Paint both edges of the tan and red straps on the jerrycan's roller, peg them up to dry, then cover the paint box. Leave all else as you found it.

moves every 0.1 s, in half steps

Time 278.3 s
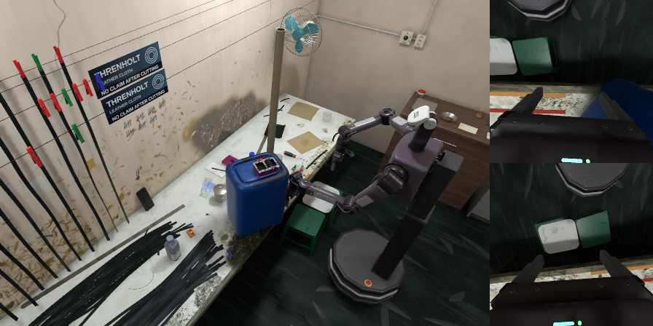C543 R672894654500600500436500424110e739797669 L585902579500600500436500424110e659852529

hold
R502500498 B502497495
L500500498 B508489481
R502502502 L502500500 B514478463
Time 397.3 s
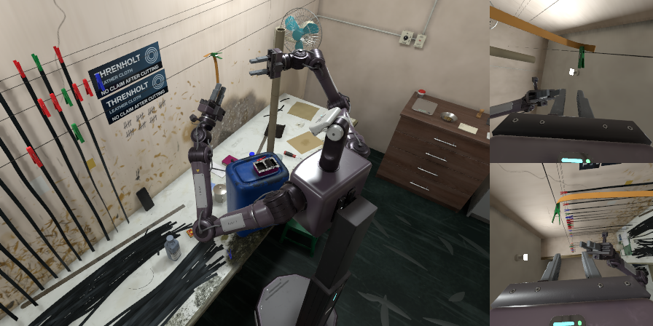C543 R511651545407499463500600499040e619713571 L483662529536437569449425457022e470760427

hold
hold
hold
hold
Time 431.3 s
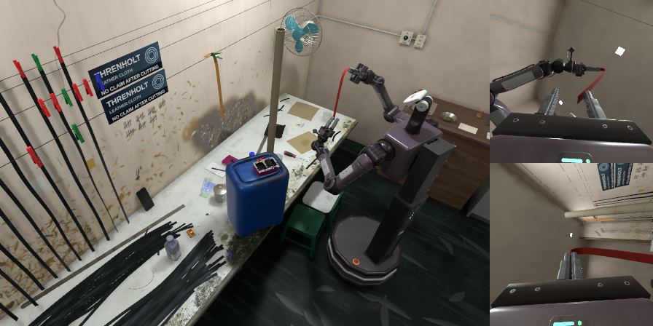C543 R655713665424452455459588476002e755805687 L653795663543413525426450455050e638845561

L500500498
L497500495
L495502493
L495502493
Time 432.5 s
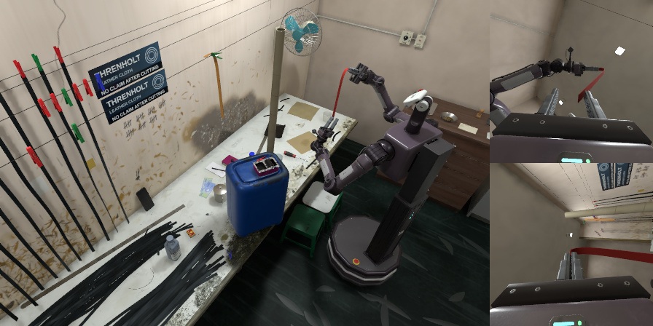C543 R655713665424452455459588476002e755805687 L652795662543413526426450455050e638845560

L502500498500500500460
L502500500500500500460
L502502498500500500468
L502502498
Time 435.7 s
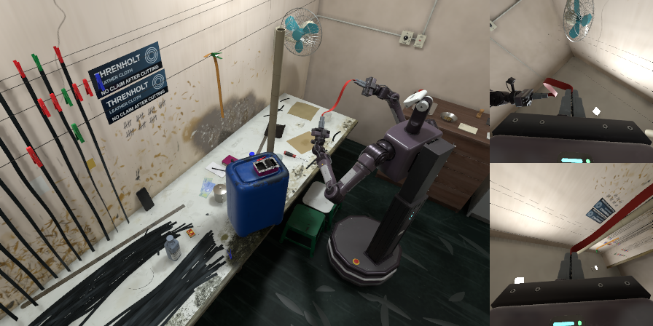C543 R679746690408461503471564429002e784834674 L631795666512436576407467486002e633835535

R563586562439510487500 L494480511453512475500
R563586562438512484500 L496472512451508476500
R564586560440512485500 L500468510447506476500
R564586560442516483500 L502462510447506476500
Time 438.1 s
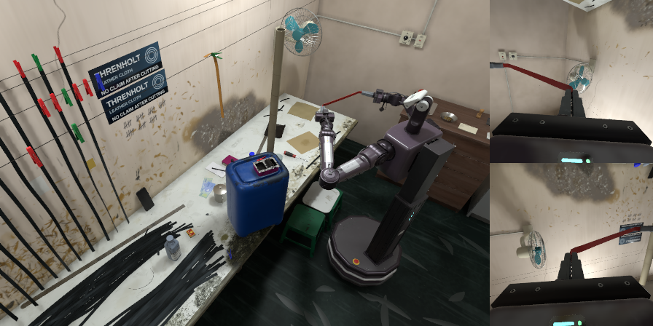C543 R705781716409500541459499409002e809838660 L630781671507500600400500507002e615795527

B493507500
B486515500
B478522500
B471529500
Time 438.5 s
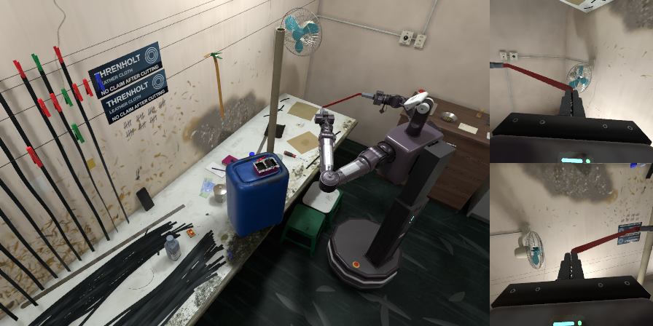C543 R703781708409500541459499409002e807838653 L628781663507500600400500507002e613795520

B466535500
B462540499
B459543499
B456546500
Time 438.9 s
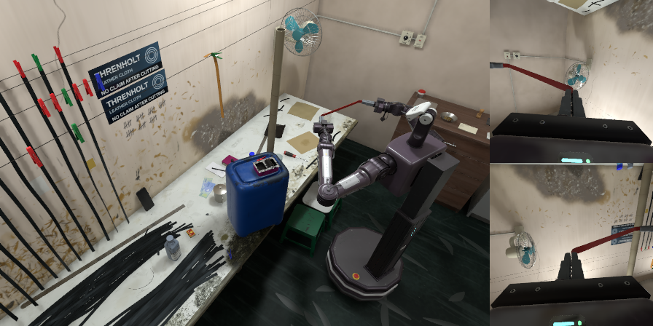C543 R697781685409500541459499409002e801838629 L622781640507500600400500507002e607795497

B455547500
R502498498 B455547499
B456545499
B458543500
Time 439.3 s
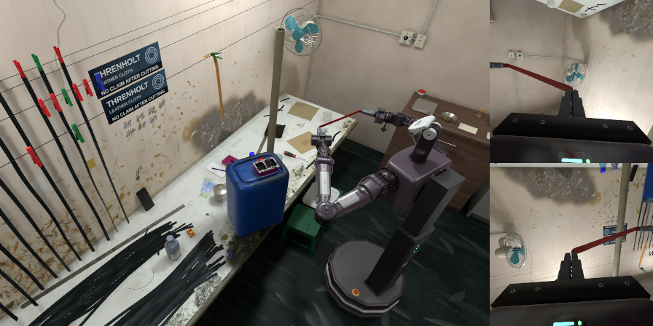C543 R689781656409500541459499409002e793838601 L615781612507500600400500507002e599795469

B462539500
B467534500
B473528500
B479521500
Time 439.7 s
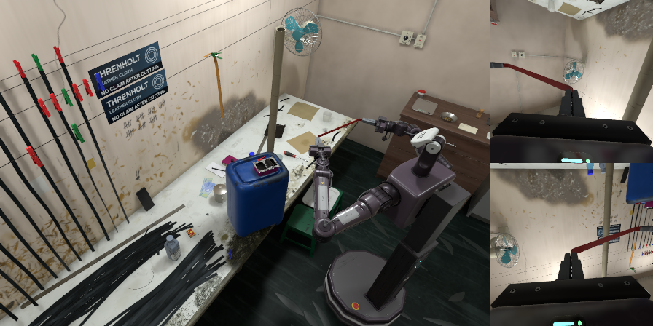C543 R684781635409500541459500409002e787838580 L609780590507500600400500507002e593795448

B486514500
B493507500
B498504499
B500507499
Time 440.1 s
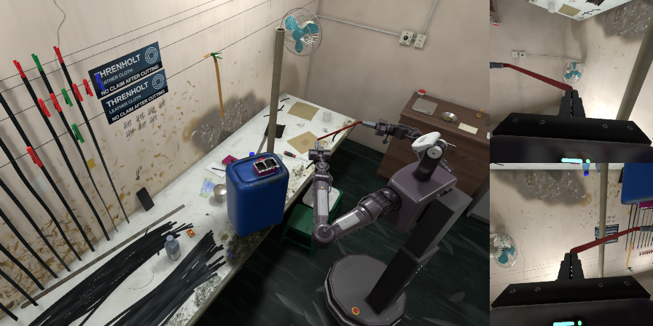C543 R682781630409500541459499409002e786838575 L608780585507500600400500507002e592795442

B499515498
B497524497
B495531496
B495538496
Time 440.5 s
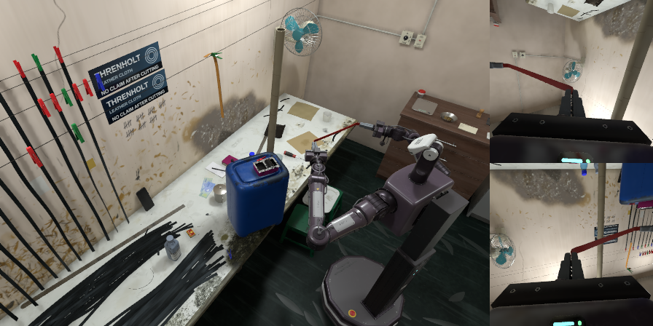C543 R676781625409500542458499409002e779838568 L601780581508500600400500508002e584795438

B495543495
B494548494
B493552494
B493557493
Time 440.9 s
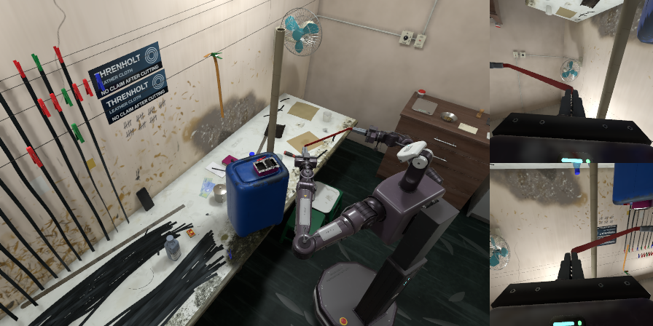C543 R662781613410500544456499410002e764838554 L586781570510500600400500510002e566795427

B493560492
B493562492
B492564493
B492566492
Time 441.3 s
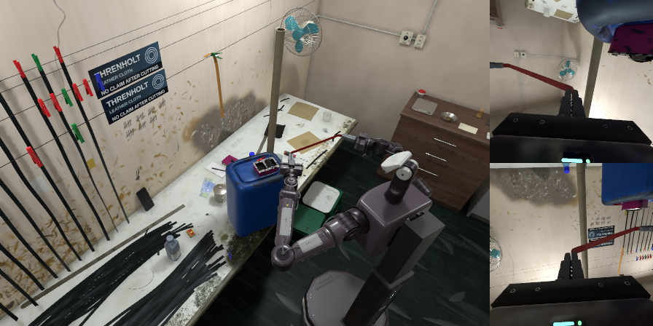C543 R642781597411500546454499411002e743838536 L565781556512500599401500512002e543795414

B492566492
B493565492
B493563492
B493560492
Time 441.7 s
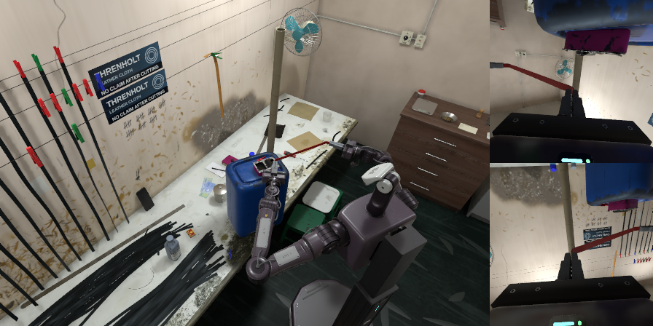C543 R621781581412500548452499412002e721838518 L543781542515500599401500515002e517795401

B493557493
B493553494
B494549494
B495544495
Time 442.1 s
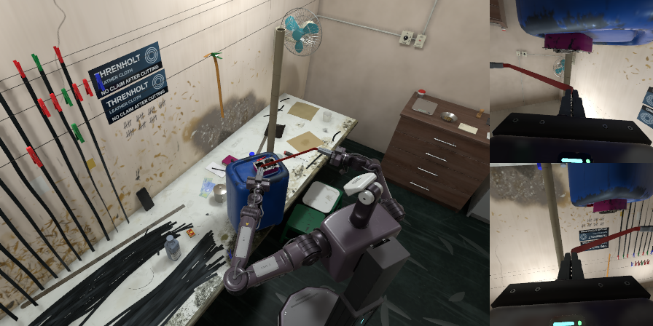C543 R604781568413500550450499413002e702838503 L525781530517500599401500517002e496795390

B495538495
B496531496
B497524497
B498517498
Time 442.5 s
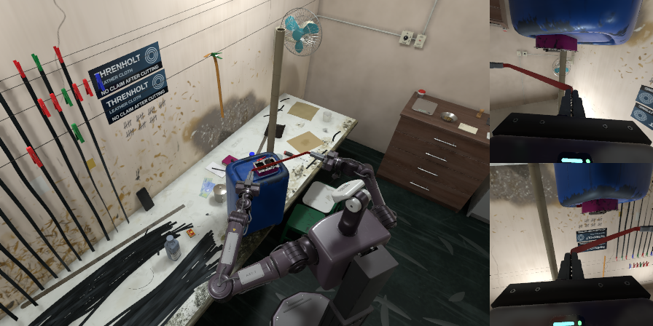C543 R593781560414500551449500414002e691838494 L514781524518500598402500518002e484795384

B499510499
hold
hold
hold
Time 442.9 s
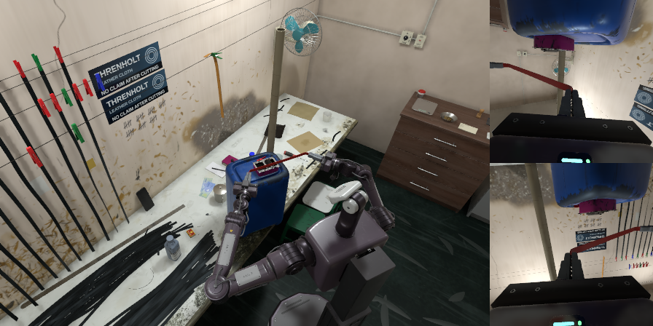C543 R592781559414500551449499414002e689838493 L512781523518500598402500518002e481795383

hold
hold
hold
hold
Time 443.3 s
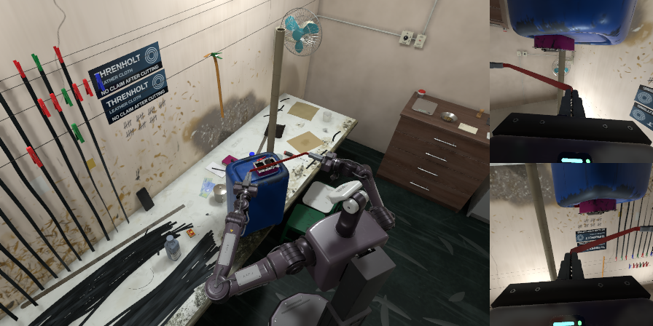C543 R592781559414500551449499414002e689838493 L513781523518500598402500518002e481795383

R502502498500500500500 L500500498500500500500
R504500499 L499500496
hold
L498502498
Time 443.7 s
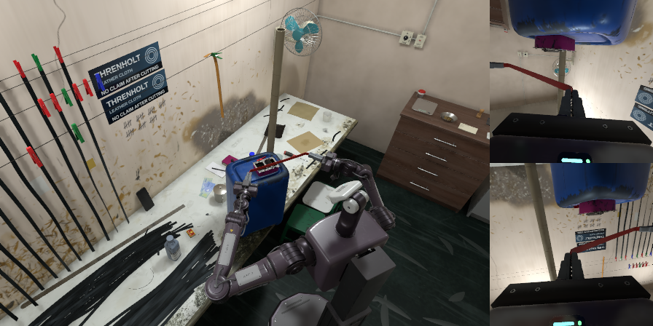C543 R592781559414501550450499414002e689838493 L513780523519501598402500519002e481795382

hold
hold
hold
hold
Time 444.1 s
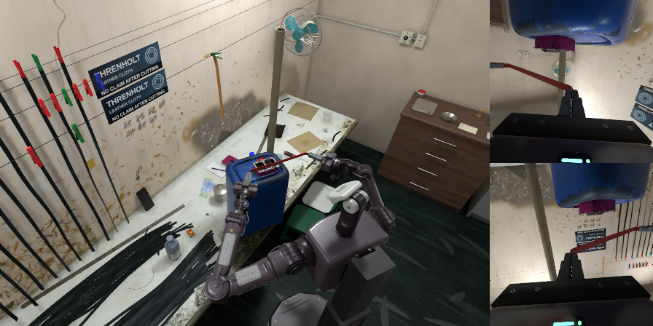C543 R592781559414501550450499414002e689838493 L513781523518501598402500518002e481795383

hold
R493516517500502500500 L488516514500498500500e496508512
R483532534498502500500 L475534531498498498500
R475544547498502500500 L467546544498498498500
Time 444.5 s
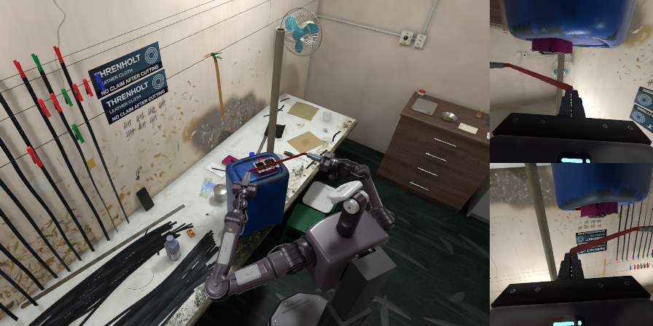C543 R590784563414501550450498414002e687838493 L511784526518501598402501518002e481798386

R472548550496502497500 L467552548496498497500
R475544547 L471548544496496497500
R482536538498502498500 L479540533
R493528519 L487530518498498500500
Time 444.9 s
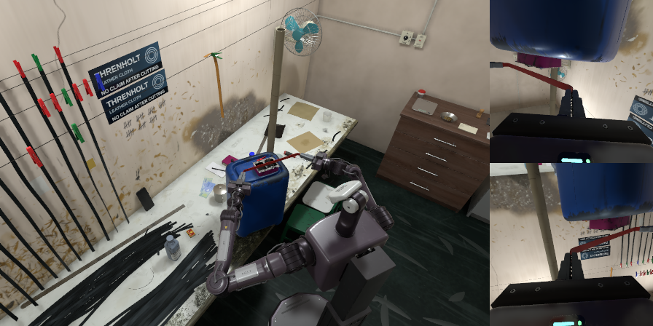C543 R584794573414504550450497414002e683839495 L505794536517504598402503517002e482810395

R499516506 L493522503
R498510498 L493514495
R493506495 L487508492
R481502491 L475506488
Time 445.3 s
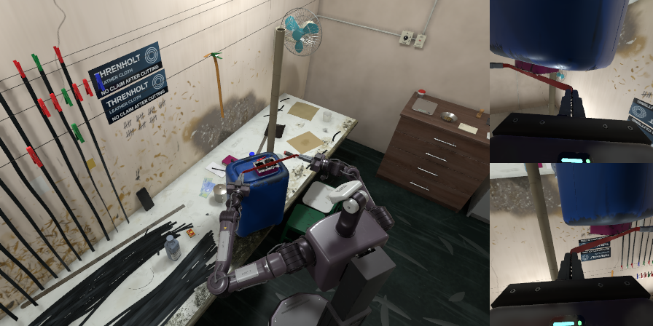C543 R582797573414505550449497414002e682840494 L503797536517505598402503517002e482810394

R470500485 L466504483
R461498480 L455502477
R453498475 L447504474
R451498474502502500500 L445504474
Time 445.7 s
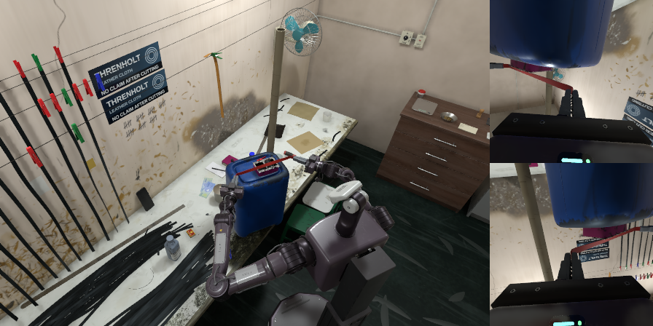C543 R573797569414505550449497414002e677842495 L494797532517505598402503517002e482805389

R451498474 L445504474502498498500e498460473
R449498474500502498500 L443504473e498454473
R449498474 L441504473e498448475
R449500474498502500500 L443504473e501458478
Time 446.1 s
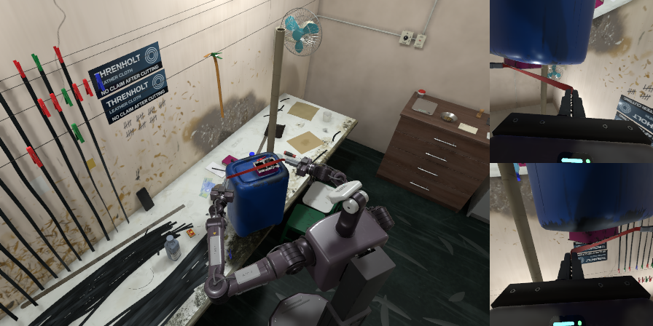C543 R562797563414505551449497414002e669844497 L482798527517504598402504517002e481794383

R451500476496502499500 L447502474e504488486
R451498476493502495500 L446502472e509514483
R451498478487502492500 L446504472
R459498480489500494500 L451502474
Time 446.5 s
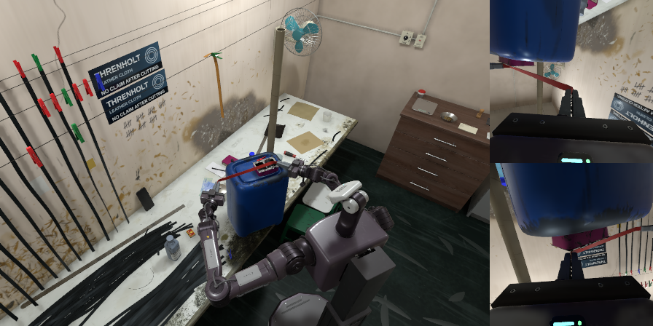C543 R550796559414511551449493415002e660843500 L471797522517504598402504517002e483795380

R470500483492500497500 L463502480
R481500489 L474502486
R489502494 L483502491
R502502500500502498500 L496504497
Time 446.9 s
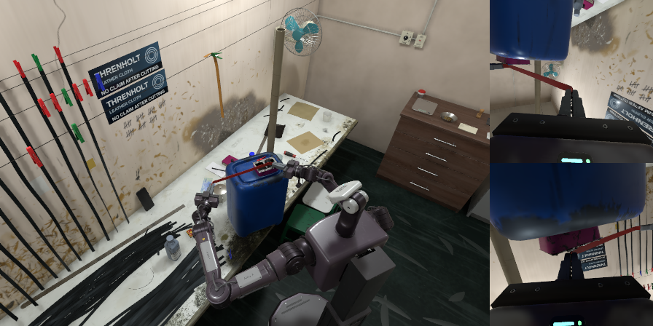C543 R544796556414514550449491414002e655842501 L466797519517504598402504517002e483796379

R516502504 L510504501
R529502510504502501500 L523502508
R540504516508502503500 L532504513
R549504522512500504500 L542504518e493480509
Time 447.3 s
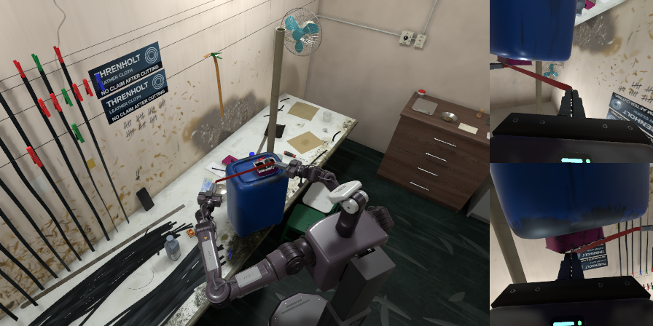C543 R549797558414512550449492415002e659843500 L470798521517504598402504517002e483796379

R557500525515500506500 L549502522e494492511
R561500525511502506500 L553502522e498518514
R561498525506502503500 L555500523
R559500525504502503500 L555502525
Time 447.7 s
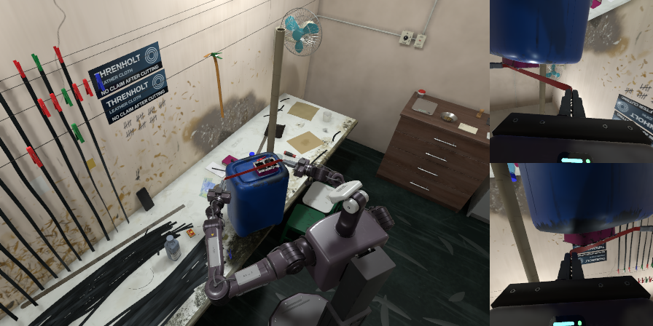C543 R561797563414506551449497414002e669844497 L482798526517504598402504517002e482797382

R561500527 L555500525
R561500527 L555500525
R561500527 L555500525500500502500
R561500527 L555500525
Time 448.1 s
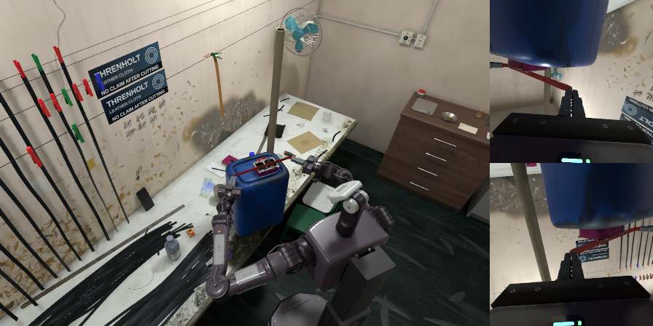C543 R573797569414505551449497414002e677842495 L494797532517504598402503517002e482806389

R561500527 L555500525
R561500527 L555502525
R561498527 L557500523
R561500527500502502500 L555500523
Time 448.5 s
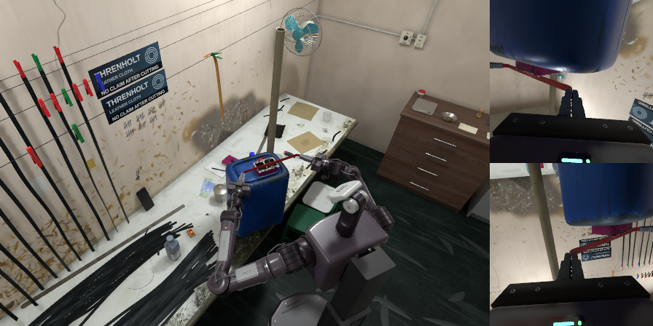C543 R586797574414505551449497414002e684840494 L506797538517504598402503517002e483814397

R561500527 L555502525500498502500
R561502527 L557502525
R560502529 L557502525
R561500527 L555502525
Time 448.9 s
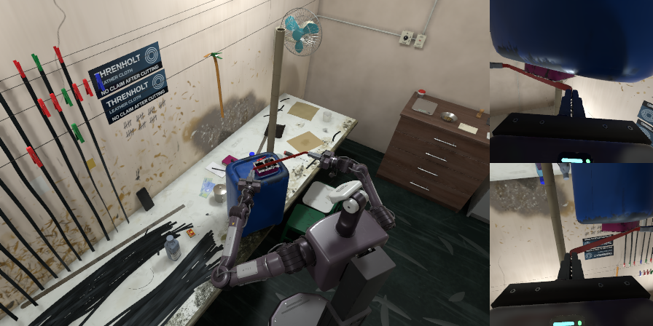C543 R598798580414504551449496414002e689837492 L519797544517505598401502517002e486820407

R561502527 L555502525
R561502527 L555500525498500500500
R559500527 L555502525496500499500
R559498527 L555502526490498497500e513508561
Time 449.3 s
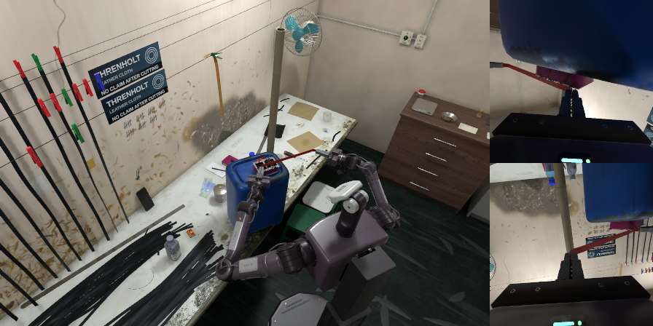C543 R610798586414504551449496414002e694834492 L531796549517506598402503517002e490825418

R559498525 L553502524485498494500
R551498522502502502500 L545500521485500494500
R540500518 L536502516491500495500
R526500512 L523500510496498497500
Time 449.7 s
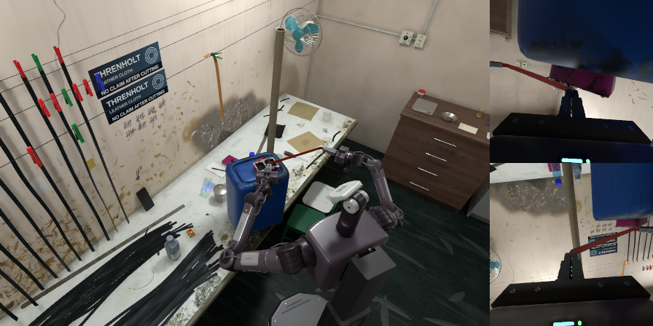C543 R621798591414503550449496414002e697832492 L541796554518514597402509517002e493825430

R517498507 L514504504
R504498501 L500506498
R491498495 L487506492
R477500488 L474506484504500503500
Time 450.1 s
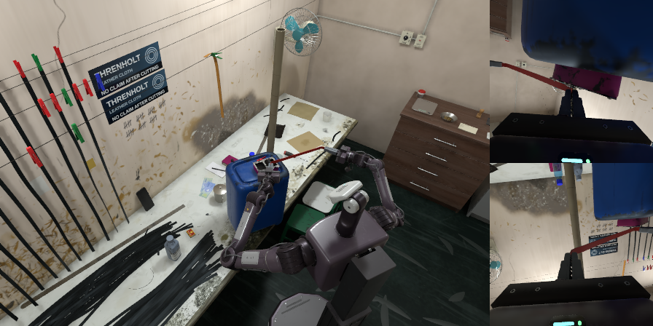C543 R621798591414503551449496414002e697832492 L542796555517515597402509516002e493826431

R468500483 L463508480507500505500
R457500479 L453506475511500506500
R447500474 L444502469515498506500
R444498471 L440504469511498506500
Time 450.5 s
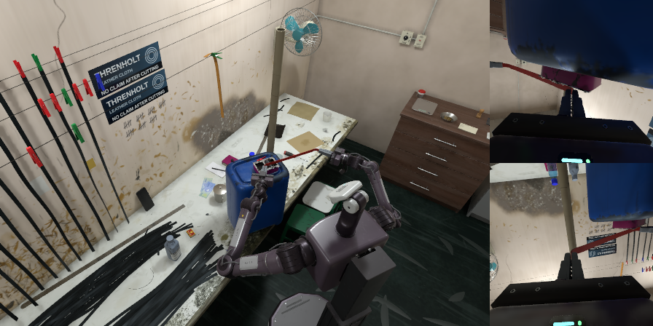C543 R612798586414503551449496414002e694835492 L532797550517508598402504517002e490825420

R444498471 L440502469
R445496474 L440502471504500501500e480472444
R443496473 L438502470
R444496471502502498500 L438502470502498500500
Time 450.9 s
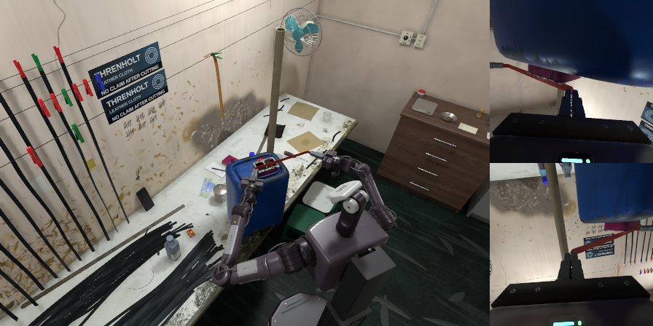C543 R599798580414503551449496414002e690838492 L519797544518505598402502518002e485820407

R444496471 L440502471
R446498472 L440502471
R445498474 L440504471
R443498473 L440504471
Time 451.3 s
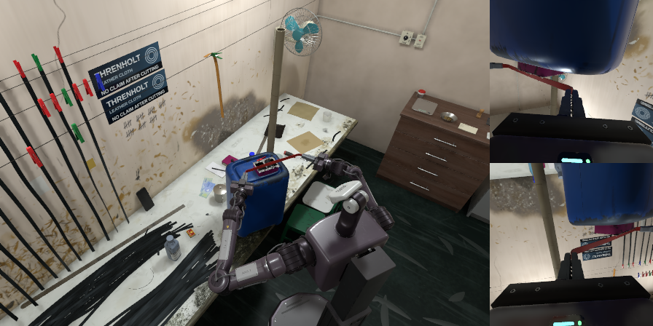C543 R586797575414504551449497414002e684840493 L507797538517505598402502517002e483813397

R444496471 L438504470502498498500
R446496472 L438502470
R446498472502500498500 L440504471
R449498474 L443504473e497460469
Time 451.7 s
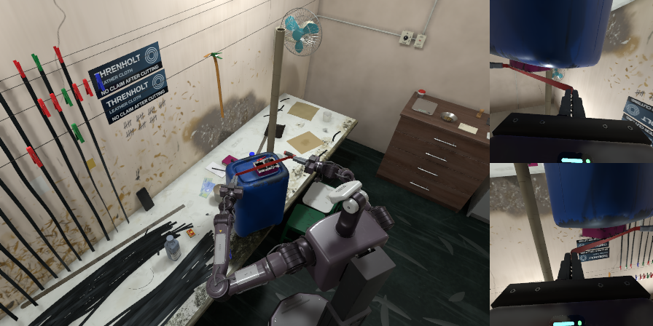C543 R573797568414504550449497414002e677842495 L494797532517504598402503517002e482806388

R457496477 L451502476e496458471
R470486483500502500500 L463490480e497466481
R483478489 L478480487
R493482495 L489486494
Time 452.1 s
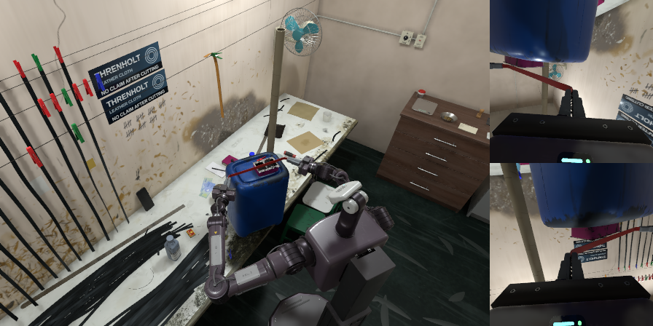C543 R565795565414505550449497414002e672843498 L486795528517504598402503517002e481798384

L494496497
hold
hold
hold
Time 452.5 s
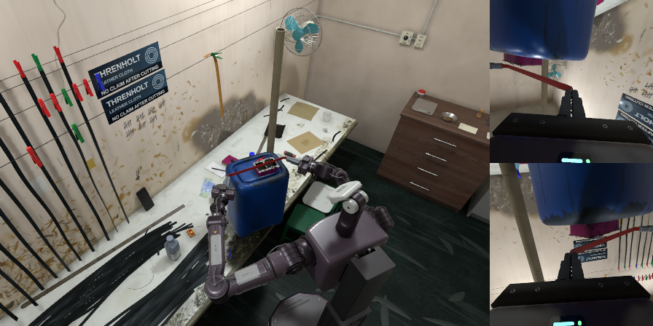C543 R565794565414505550449497414002e671842498 L485794528517504598401503517002e481798384

hold
hold
hold
hold
